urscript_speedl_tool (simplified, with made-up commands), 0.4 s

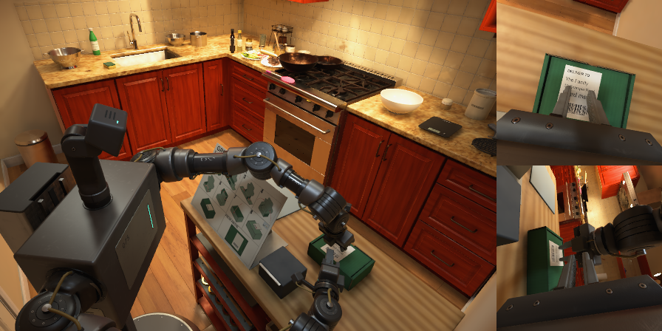R 268 758 592, 30 11 95, 3 -99 10, 13. L 338 836 701, 33 91 25, 61 0 -80, 30. Base. Camera 924, 2 58 81, 100 -3 0

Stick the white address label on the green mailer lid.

right: speedl(in_tool([0.000, 0.000, 0.000, 0.00, 0.00, 0.00]), a=5)
right: rq_move(224)
left: speedl(in_tool([-0.058, -0.001, 0.009, 0.00, 0.00, 0.00]), a=5)
left: rq_move(186)
set_base([0.000, 0.000, 0.000])
